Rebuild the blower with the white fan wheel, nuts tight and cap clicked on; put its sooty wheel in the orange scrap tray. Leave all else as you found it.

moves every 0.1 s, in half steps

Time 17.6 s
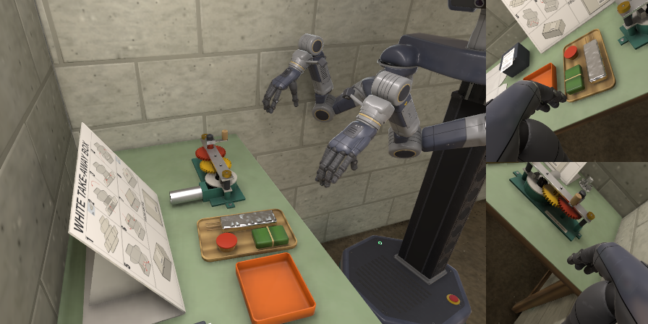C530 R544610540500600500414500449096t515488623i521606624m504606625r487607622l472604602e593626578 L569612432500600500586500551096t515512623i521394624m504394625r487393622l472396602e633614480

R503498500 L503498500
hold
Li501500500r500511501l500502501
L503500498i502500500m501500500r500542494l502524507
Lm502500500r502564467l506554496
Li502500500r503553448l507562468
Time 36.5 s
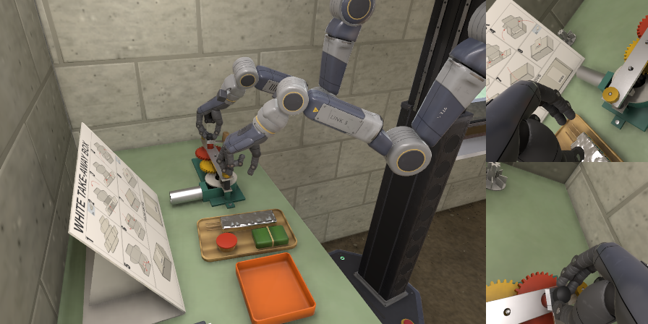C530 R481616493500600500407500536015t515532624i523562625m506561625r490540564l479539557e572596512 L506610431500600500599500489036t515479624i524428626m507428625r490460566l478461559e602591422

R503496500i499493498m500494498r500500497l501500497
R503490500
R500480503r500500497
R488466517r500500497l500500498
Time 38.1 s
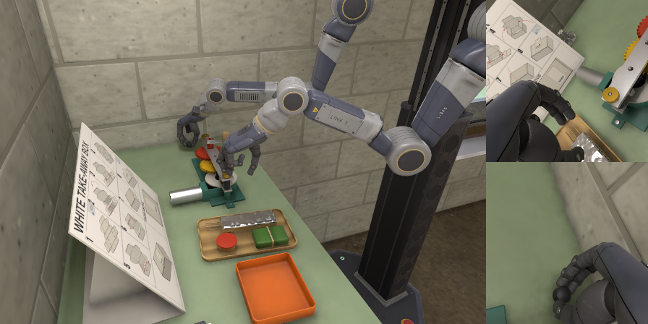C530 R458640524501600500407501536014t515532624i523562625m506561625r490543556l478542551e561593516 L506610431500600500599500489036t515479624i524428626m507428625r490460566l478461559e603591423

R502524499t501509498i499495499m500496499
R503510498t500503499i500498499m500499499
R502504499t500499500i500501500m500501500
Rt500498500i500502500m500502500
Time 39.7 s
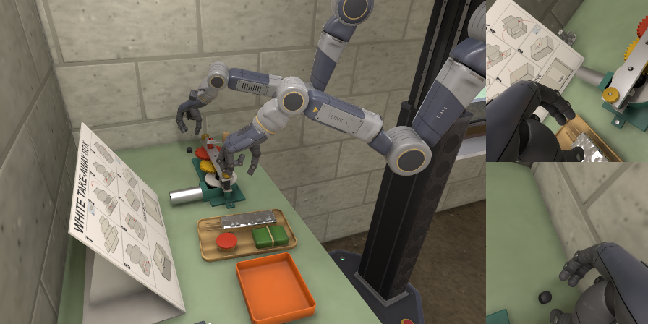C530 R461623520500600500412500548037t515521624i524573625m506573625r490541565l479539559e560593515 L506610431500600500599500489036t515479624i524428626m507428625r490460566l478461559e603591423

R533448457500532500500
R536468455500536500500
R536476452500536500500
R536478452500536500500
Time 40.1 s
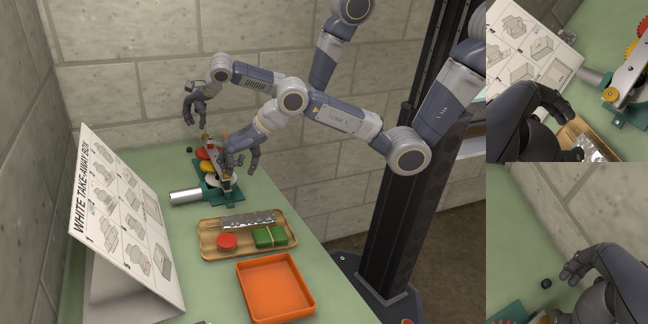C530 R468614510499600500427500569038t515521624i524573625m506573625r490540566l478539560e559592511 L506611431500600500599500489036t515479624i524428626m507428625r490460566l478461559e603591423

R535480453502536499500
R535488453502536499500
R536494455499536498500
R536498455499536498500
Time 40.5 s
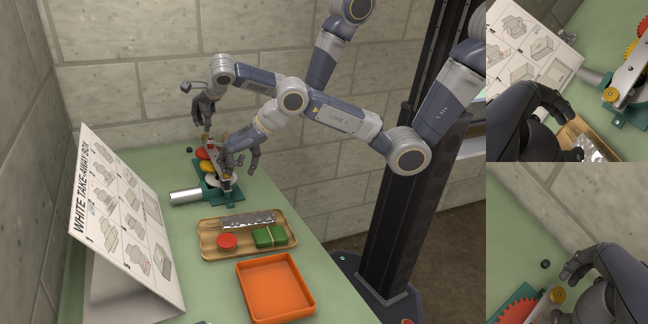C530 R475612500500600500449500586038t515521624i524573625m506573625r490540566l478539560e556591506 L506611431500600500599500489036t515479624i524428626m507428625r490460566l478461559e603591423

R533500457500534500500
R527502467500526500500
R519500478500518500500
R510500490
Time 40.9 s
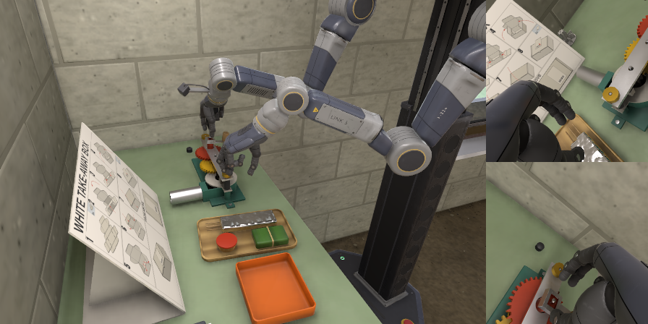C530 R481612494500600500466499594038t515521624i524573625m506573625r490540566l478539560e555590502 L506610431500600500599500489036t515479624i524428626m507428625r490460566l478461559e603591423

R505500496
hold
hold
R503508500
R504516502500498500500
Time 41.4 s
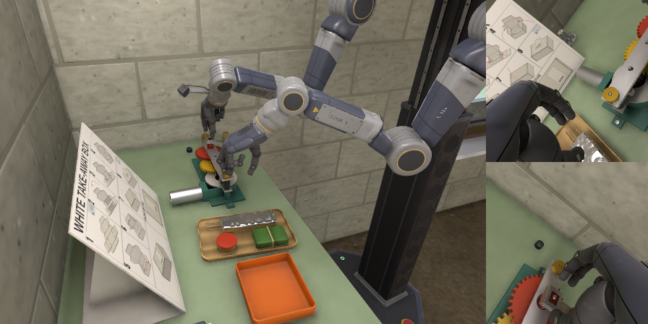C530 R481613493500600500468499595038t515521624i524573625m506573625r490540566l478539560e555590502 L506610431500600500599500489036t515479624i524428626m507428625r490460566l478461559e603591423

R504524502
R501526502t500503500i500497500m500496500
R501522502t500507500i500493500m500493500
R503514500t500504500i500498500m500498500l501500499
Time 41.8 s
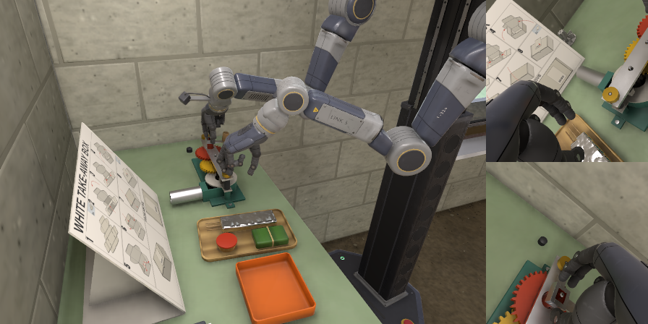C530 R481618493500600501467500594032t515523624i524571625m506570625r490540566l478539560e557591503 L506610431500600500599500489036t515479624i524428626m507428625r490460566l478461559e603591423

R503508498t500501500i500498500m500498500l501500500
Rt500503500i500496500m500495500
R503498500i500496500m500495500
Ri500496500m500495500
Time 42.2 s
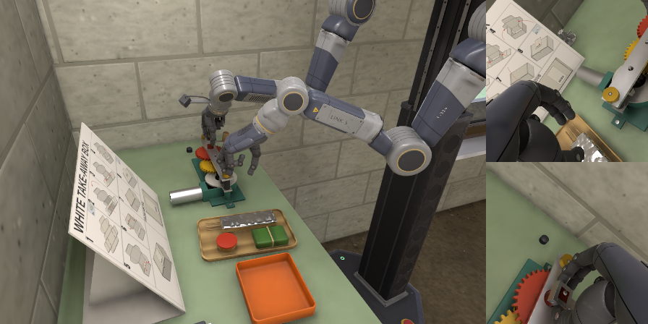C530 R481620493500600500467500594026t515526624i524567625m506566626r490540566l479539559e557591503 L506610431500600500599500489036t515479624i524428626m507428625r490460566l478461559e603591423

Ri500499499m500499499
Rt501510498i499497499m500496498r500501498l500500498
R503494500t502516496i499494498m500493497r500500497
R503476500t502516495l501500497
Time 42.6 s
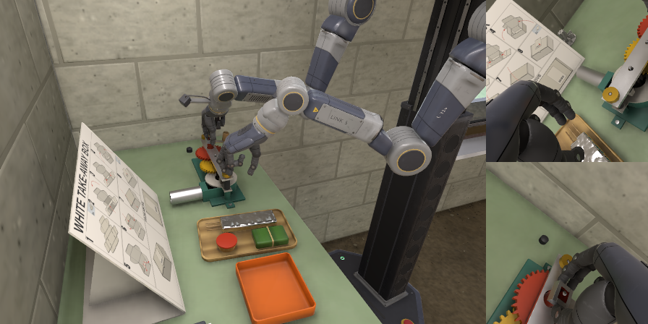C530 R481619493500600500467500594024t515527624i524566625m507566625r490540565l479539559e557591503 L506610431500600500599500489036t515479624i524428626m507428625r490460566l478461559e603591423

R501458504t501516495i499492498m499491497r500500497l501500497
R500454530r500500497
R499462558t501515496r500500497l500500498
R499488581r500500497l500500498
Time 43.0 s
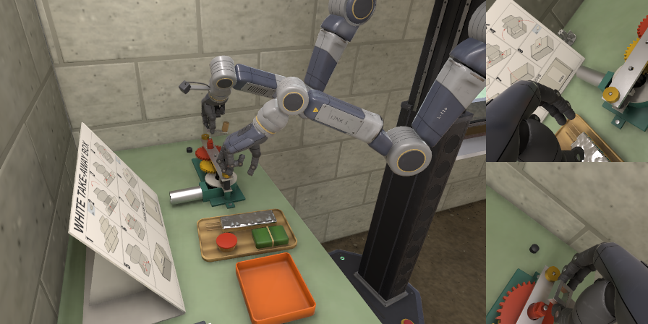C530 R481611499500600500467500594023t515528624i523566625m506566625r490540561l479539555e556591504 L506611431500600500599500489036t515479624i524428626m507428625r490460566l478461559e603591423

R499516594
R498530597r500501497l500501498
R499538591500500500500
R500556576
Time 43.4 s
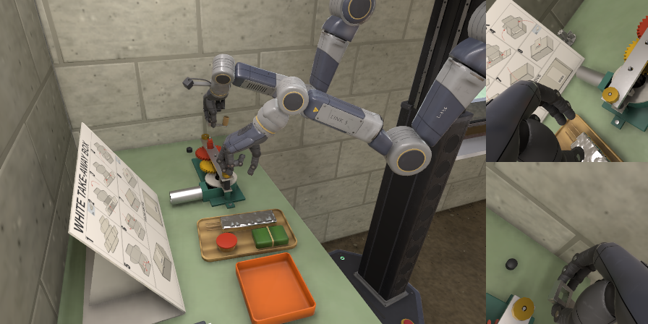C530 R480617520500600500467500594023t515528624i523566625m506565625r491541558l479540553e561593509 L506610431500600500599500489036t515479624i524428626m507428625r490460566l478461559e603591423

R501574557t500516496r499501499l500501499
R501586544
R501590534
R503578523r500501499l500501499
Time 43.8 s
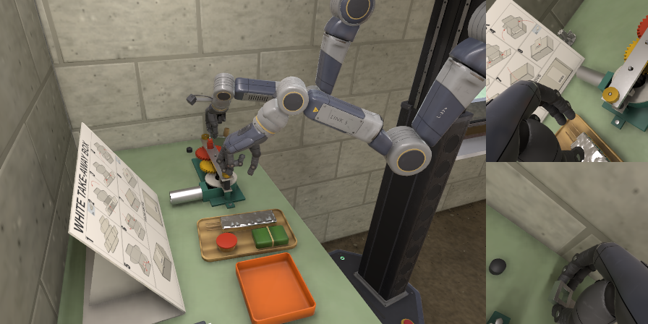C530 R480635531501600500467500594023t515527624i523566625m506566625r490541557l478541552e567595511 L506610431500600500599500489036t515479624i524428626m507428625r490460566l478461559e603591423

R503562513
R502540506
R503522500t501512497i500494499m500494498
R502510499t500504499i500498499m500498499
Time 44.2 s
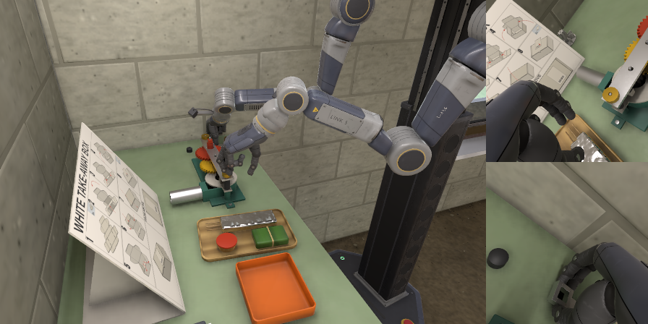C530 R480645533500600500467500594023t515527624i523566625m506565625r490542556l478542551e568595512 L506610431500600500599500489036t515479624i524428626m507428625r490460566l478461559e603591423

Rt500499500i500501500m500501500
Rt500498500i500502500m500502500
Rt500497500i500503500m500503500
Rt500496500i500504500m500504500
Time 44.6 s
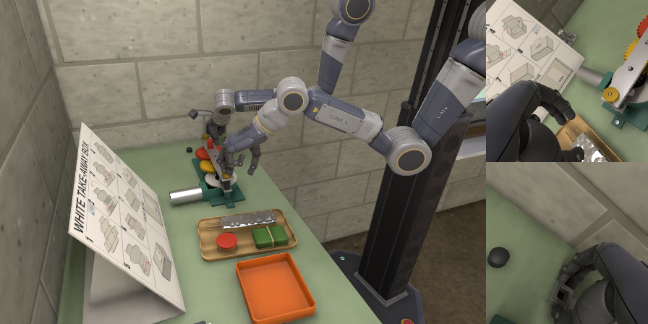C530 R480646533500600500467500594027t515526624i524568625m506568625r490542556l478542551e568595512 L506610431500600500599500489036t515479624i524428626m507428625r490460566l478461559e603591423

Rt500494500i500505500m500506500r500499504l500500503
Rt501494500l500498505
R504496499t501494500m500503500r500499507l500499503 L503500500
R504486499t501497500r500499505l501498505 L500502507500506500500
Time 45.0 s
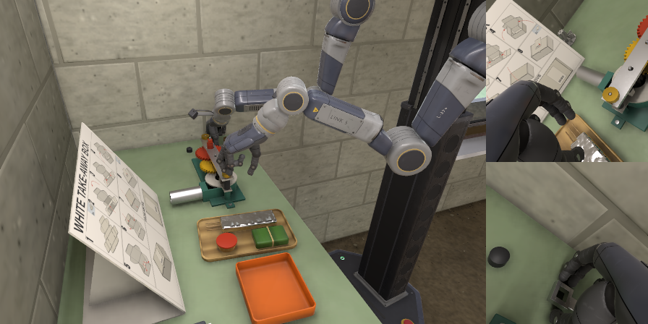C530 R480645533500600500467500594039t515519624i524573625m506573625r490541561l478540555e568595512 L506611431500600500599500489036t515479624i524428626m507428625r490460566l478461559e603591423

R502468499500498500500t500501500r500499505l501499505 L494504515500514500500
R499440488500494500500t500508500i500498500m500497500l501499503 L490508523498524501500
R497416477500488500500t500503500i500499500m500499500r500500502l500500502 L486512531500532503500
R497404467500482500500t500506499i500497499m500497499l501500500e486498505 L483512533501534502500
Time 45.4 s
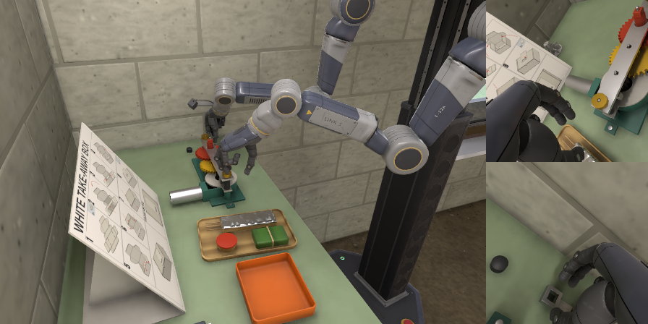C530 R479634530500600500463500593033t515523624i524572625m506572625r490540565l479539559e568595511 L504613436500600500596500473036t515479624i524428626m507428625r490460566l478461559e600590422

R494404459500478500500t500498500i500501500m500501500l500500501 L483512533500534500500
R492430450500472500500 L484514535500536500500
R491460439500466500500 L484514535500536500500
R493484435500464500500 L485514534501534502500
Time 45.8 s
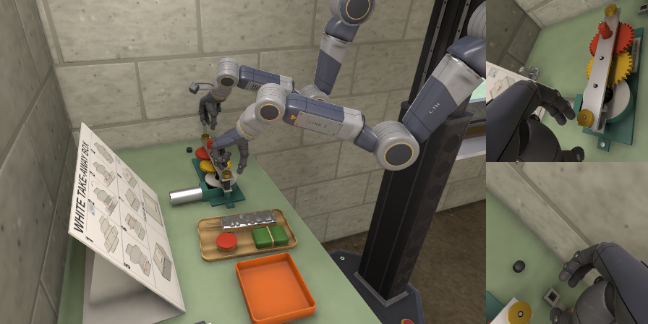C530 R477619520500600500444500583035t515522624i524572625m506573625r490540566l479539560e565595512 L499616444500600500586500448036t515479624i524428626m507428625r490460566l478461559e594587422

R491494436500464500500 L486512531501532502500
R494500449500470500500 L489508526500526500500
R496502465500480500500 L493504518500518500500
R499502483500490500500 L499502508
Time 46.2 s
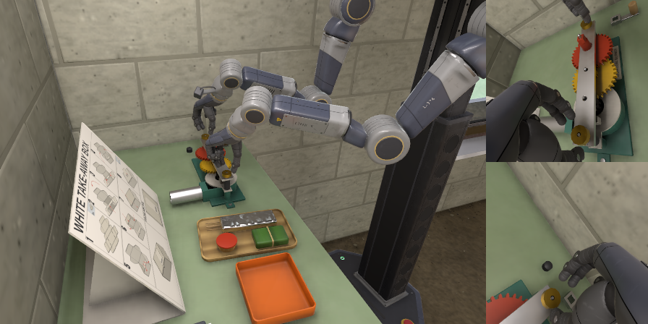C530 R475619509500600501428500569036t515522624i524573625m506573625r490540566l479539560e566595511 L496618449500600500574500432036t515479624i524428626m507428625r490460566l478461559e589583422

L501500502501502502500
R504498499
hold
R503500500 L503500498
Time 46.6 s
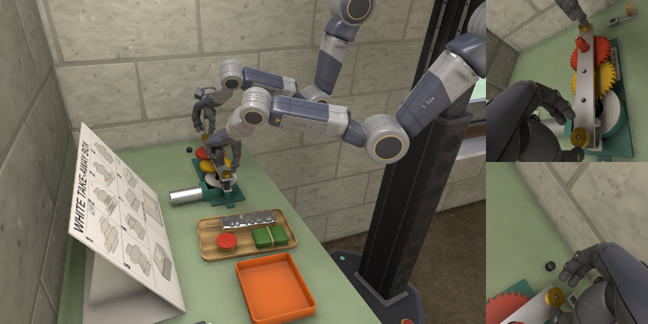C530 R475619508500600501427500568036t515522624i524573625m506573625r490540566l479539560e566595511 L496619450499600500573500432036t515479624i524428626m507428625r490460566l478461559e588583422

R501512502 L503512498
R501522502t500503500i500497500m500496500 L503524498t500496500i500505500m500504500
R502522499t500507500i500492500m500492500 L503524498t500495500m500510500
R502516499t500507499i500497500m500497499r500500499l500500499 L503516498t500495500i500506500m500505500
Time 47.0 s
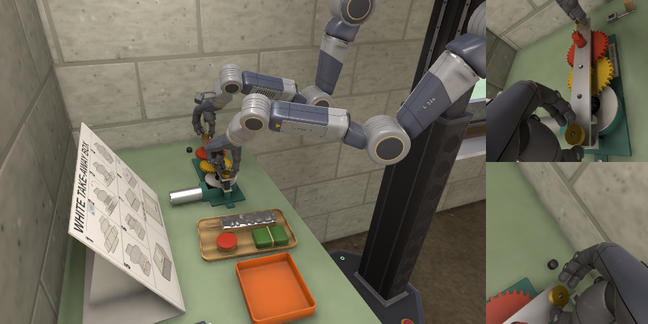C530 R475623508500600501427500568030t515524624i524570625m506569625r490540566l479539560e567595511 L496623449500600500573500432030t515476624i524432626m507431625r490460566l478461559e589584422

R502508499498498501500t500501500i500498500m500498500r499500500 L504508499500498500500t500496500i500506500m500505500
R504500499500494500500t500502500i500496500m500495500r499500500 L503502500500494500500t500496500m500503500
R503498500500480500500t500497501i500496500m500496501r500500501 L503500500500482500500t500496500i500501500
R502498499500464500500i500496500m500496500l501500500 L504500499500464500500t500496499i500504499m499502499
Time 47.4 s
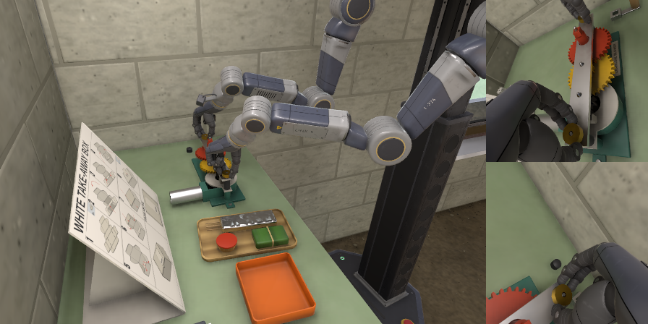C530 R475624508500600500424500565024t515527624i524566625m506566625r489540566l478539559e569595512 L496624449500600500576500435022t515473624i524436626m507436626r490460566l478461559e590585423

R504498499500438500500t500507498i499498499m500498498r501500499 L504500499500438500500t501486496i499509497m499506497r500500498l501499499
R504498499500416500500t501519495i499493498m500493497r500500497l500500498e533504520 L503498500500416500500t503476492i498514496m499511495r500500497l501500497e533516533
R504498499498406501500t502528491i498488496m500488495l500500497e519502528 L503496500500406500500t505473490i497515495m499512495e528506559
R502498499498404501500t502524491m500489495r500500497 L503498500500402500500i497515495m500513495r500500497l501500497e515496566
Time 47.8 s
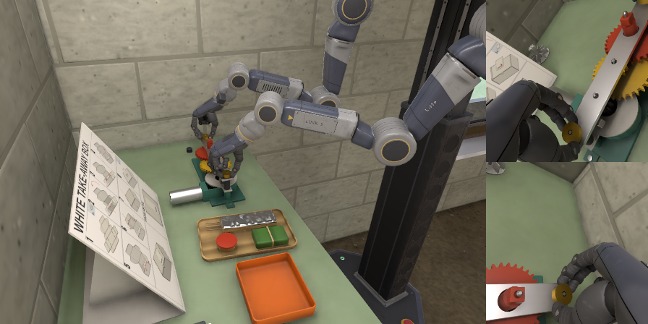C530 R475624508501600500401501512019t516530624i524565625m506563625r490540564l479539558e575596516 L496624449500600500599500488018t513470624i524437626m506437625r490460563l479461557e597588430

R502498499500400500500t501522493i498486496m499489496r500500497l501501498 L501498502498400501500i497516495r500500497
R502498496500396500500t501519494i498488496m499490496r500500497l501501498 L500498500498398501500l501499498
R502498496498398501500t500511497i499492498m500494498r500500499l500500499 L500498500500400500500t504484495i499510497m499508497r500500499l500500499
R503498498498408501500t500502500i500499500m501499500r500500501l500499501e443480541 L501498502500410500500t501497499i500501499m499501499r500500501l500500501
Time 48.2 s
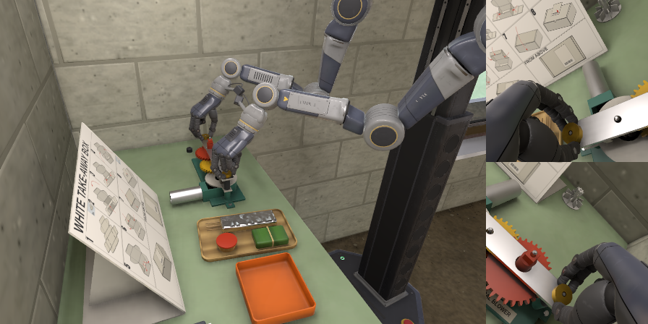C530 R475624508500600501419501441019t516529624i523564625m506562625r490540561l479540555e567595521 L496624449500600501581500558018t513471624i524438626m507438625r490460561l479460555e594583441

R498498501498434501500t500500499i500501500m501501500r500500502 L496498505498434501500t500499500i500498500m499499500
R483498511500474500500t500499500i500502500m500502500 L481498515500474500500t501500500i499497500m500498500
R480498523500506500500t500498500i500503500m500503500 L477496525500504500500t502501500i500496500m500497500r500500501
R498498537500520500500t500497500i500504500m500505500 L496496538500518500500t502501499i500495500m500497499
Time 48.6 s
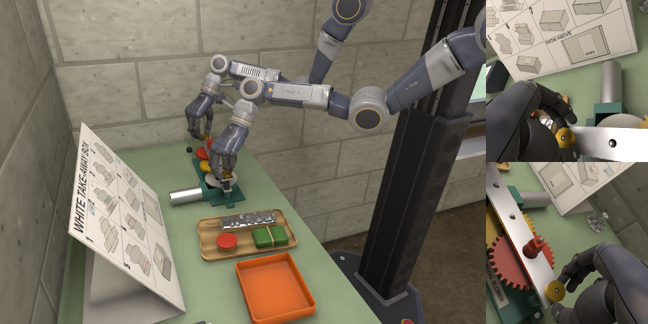C530 R472624511500600500437500422023t516528624i524567625m506565625r490540563l479539556e560591526 L493624452499600500564500577024t512474624i524435625m506435625r490460562l479461556e586575446

R520498533t500494500i500506500m500508500r500500501l500500501 L521498531t502505500i500491500m500492500r500500502l500500502
R534498499500488500500i500506500r500500502l500500502 L536498498500488500500t502506500i500493500m500493500
R543498470500468500500t500496500 L543498470499468498500m500496500r500500502
R556498468502460499500i501496499m500502500r500500502l500500502 L556502468500460497500m499503499r500500502l500500502
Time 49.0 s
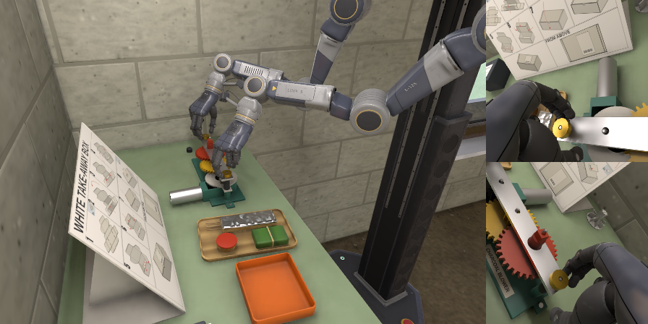C530 R476624512500600500441500420040t516522624i523581626m506573625r490540564l479539558e563593526 L497624453499600500559501580040t514479624i524427625m507420626r490460564l479461558e589577446

R549498472502470499500t499498500i501492499 L549500475502472499500m499507498
R519498468499500498500i500495499 L516500468499502498500i498507499
R476498475500526500500i500498500m501492499 L476498475499526498500i498508499m500502500
R444500510500536500500m500498500 L444498510500536500500
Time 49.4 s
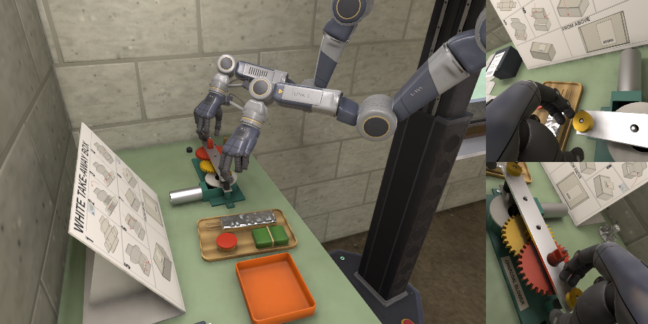C530 R480623507500600500443500418038t515520624i524573625m506573625r490540566l478539559e564593524 L501624448500600500558500582038t514480624i524427625m506427625r490460566l479461559e591580444

R446502541500538500500 L446500541500538500500i500500501
R483500551500538500500m500501500 L483500551500538500500
R523496533500526500500 L523498533500526500500
R540494492501496502500 L540496492501496502500e528520501
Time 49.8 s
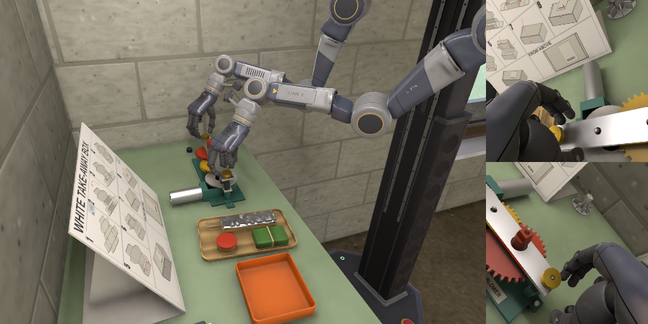C530 R474624515501600500424500435038t515520624i524574625m506573625r490540566l478539559e565594524 L495624456500600500577500564039t514480624i524427626m506425626r490460566l479461559e590579444

R541496464501472502500 L542496466501470502500
R550500460499460498500 L548502461500460500500m499506499
R546498468499470498500i501490499m500499500 L543500470500472500500i500501499m499509498
R513498467499500498500m501492499 L511500469499500498500i498507499
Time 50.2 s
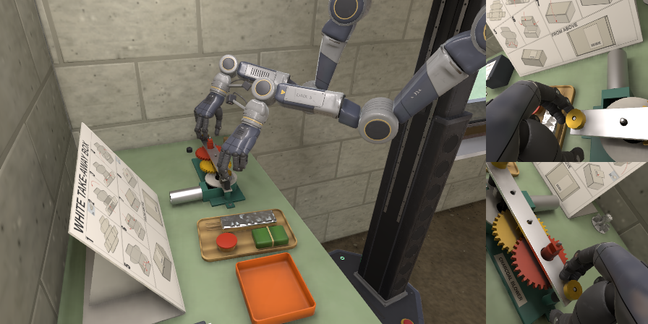C530 R481624508500600500438500421041t515520624i524573625m506579626r490540566l478539559e568594522 L502624449499600500562500579041t514479624i525421626m506427625r490460566l479461559e595582444

R473498481500526500500i500499500m500492499 L473498481499526498500i499508499m500501500
R446500518502534499500m500498500 L447498516500536500500i500503499m500499500
R452502546500536500500i500501500 L452500546500536500500i500500499
R492500552500538500500i500501500m500501500 L493500553500538500500i500498500m500499500
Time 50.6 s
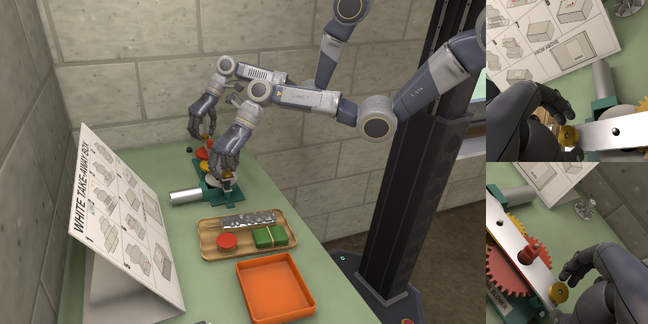C530 R473624511501600500422500437037t515520624i524572625m506572625r490540566l478539559e565593523 L494624452500600500578500562037t514480624i524428625m506427625r490460566l479461559e590579443

R529498531501526502500 L529498531500526500500
R537494489501496502500 L537496489501496502500
R535496461500472500500i500498500 L534496459501472502500
R544498452499460498500i501494500 L542502453500460500500m498506499
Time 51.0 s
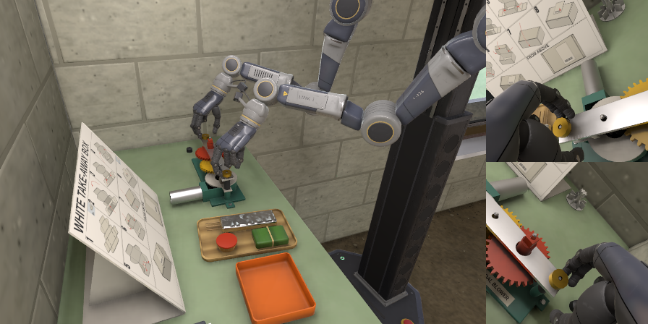C530 R477624512500600500420500439043t515520624i523582626m506574625r490540566l478539559e570595521 L499623453499600500580501560042t514479624i524426625m508419627r490460566l479461559e595583442

R540498460500468500500i501489499 L539500462500470500500i500501500m498510498
R511498464500498500500i500493499 L507500467499500498500i498507500
R472498483500526500500i500499500m500492499 L471498485499526498500i499508500m500501500
R449500526499536498500m500498500 L449498526500534500500i500502500m500499501
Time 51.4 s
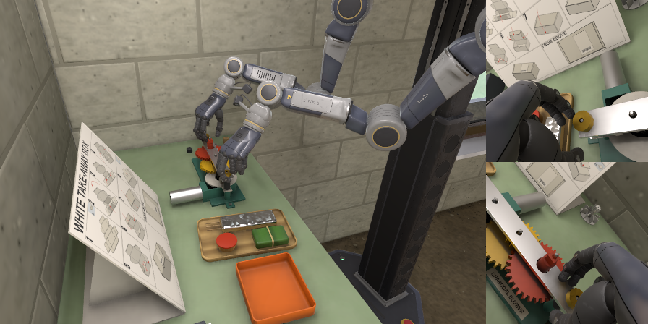C530 R479623505500600500422500437037t515520624i524571625m506573625r490540566l478539559e570595520 L500623446500600500578501562037t514480624i523427626m506428625r490460566l479461559e596584440

R458502554499536498500i500502500 L458500554500536500500
R498500554500538500500i500501500m500501500 L500500553500538500500i500499500m500499500
R532498526501526502500 L532498526501526502500
R535494483501496502500 L535496483501496502500
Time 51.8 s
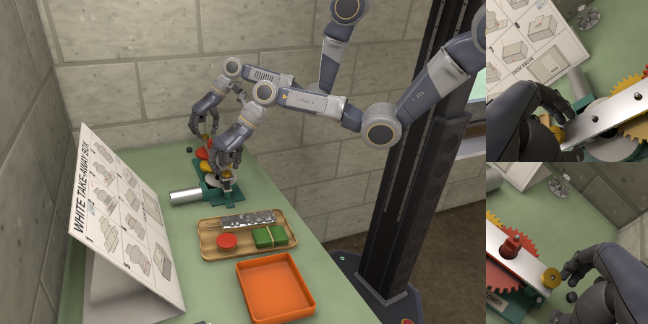C530 R476624515500600500409500459039t515520624i524576626m506573625r490540566l478539559e572596519 L497624456500600500591500541038t514479624i524427626m506426625r490460566l479461559e596584440

R530494457501470502500 L530496457501472502500
R538500448499458498500i501493499 L537500449499460498500e515508503
R534498456500470497500i501489499 L534502459500470497500m499509498e514506505
R505498464500500497500i500493499 L503500465499500498500i498507499m500505499
